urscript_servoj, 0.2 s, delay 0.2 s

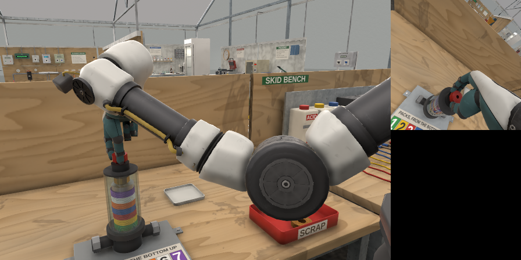R joints 44 -12 75 -35 -89 38, 621 -204 216, 1 0 -100, 76 -65 1, 22, tips 11 29 124, 24 62 125, 7 70 126, -10 43 56, -22 42 51. Torso joints 413. Base. Camera 227 232 413, 41 -88 -24, -91 -42 -1
servoj([0.7638, -0.2101, 1.3062, -0.6056, -1.5587, 0.6684])
rq_move(196)
set_thumb([0.011, 0.029, 0.124])
set_index([0.024, 0.062, 0.125])
set_middle([0.007, 0.070, 0.126])
set_ring([-0.010, 0.043, 0.056])
set_little([-0.022, 0.042, 0.051])
set_torso([0.413])
set_base([0.000, 0.000, 0.0000])

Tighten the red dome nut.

servoj([0.7670, -0.2105, 1.2995, -0.6079, -1.5593, 0.6790])
rq_move(214)
set_thumb([0.011, 0.027, 0.124])
set_index([0.024, 0.063, 0.125])
set_little([-0.021, 0.041, 0.051])
set_base([0.000, 0.000, -0.0002])
